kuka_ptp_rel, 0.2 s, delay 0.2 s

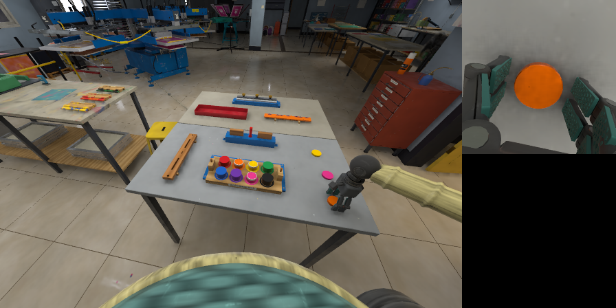R joints 131 96 35 126 79 81 -43, 484 -517 17, 0 1 -100, 97 -26 0, 76. Torso joints 687. Base. Head -4 43. Camera 133 -8 680, 72 -6 -69, -8 -100 0

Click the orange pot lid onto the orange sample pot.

PTP_REL {A1 -0.03, A2 -0.04, A3 -0.08, A4 -0.12, A5 0.04, A6 -0.11, A7 -0.10}
GRIP(44.7)
